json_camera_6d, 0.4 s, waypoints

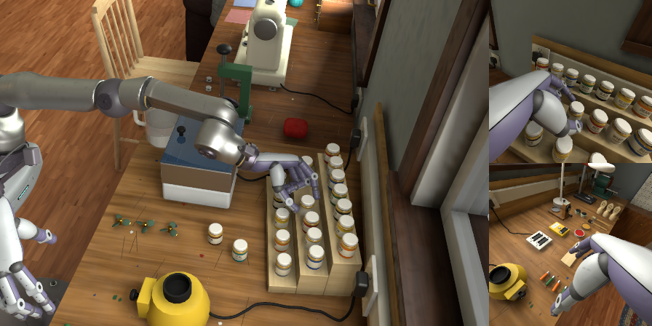R -323 177 801, 28 57 77, 14 77 -62, 106, tips 16 -12 136, 28 115 137, 5 116 138, -18 116 134. L 137 84 1128, 48 87 1, -79 44 -42, 19, tips 17 -21 137, 25 -80 138, 5 -35 95, -11 -30 85. Camera 907, 7 -74 -66
{"right": {"position": [-0.323, 0.177, 0.801], "rotation": [0.950, -0.280, -0.138, 0.136, 0.771, -0.622], "gripper": 0.106, "thumb": [0.016, -0.012, 0.136], "index": [0.028, 0.115, 0.137], "middle": [0.005, 0.116, 0.138], "ring": [-0.018, 0.116, 0.134]}, "left": {"position": [0.137, 0.084, 1.128], "rotation": [0.368, -0.197, -0.909, -0.794, 0.442, -0.418], "gripper": 0.019, "thumb": [0.017, -0.021, 0.137], "index": [0.025, -0.080, 0.138], "middle": [0.005, -0.035, 0.095], "ring": [-0.011, -0.030, 0.085]}}

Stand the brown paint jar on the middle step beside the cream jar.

{"right": {"position": [-0.323, 0.177, 0.800], "rotation": [0.950, -0.280, -0.138, 0.137, 0.771, -0.622], "gripper": 0.106, "thumb": [0.016, -0.012, 0.136], "index": [0.028, 0.115, 0.137], "middle": [0.005, 0.116, 0.138], "ring": [-0.018, 0.116, 0.134]}, "left": {"position": [0.124, 0.066, 1.120], "rotation": [0.380, -0.190, -0.905, -0.784, 0.454, -0.424], "gripper": 0.027, "thumb": [0.017, -0.016, 0.137], "index": [0.026, -0.085, 0.138], "middle": [0.005, -0.036, 0.099], "ring": [-0.011, -0.031, 0.087]}}
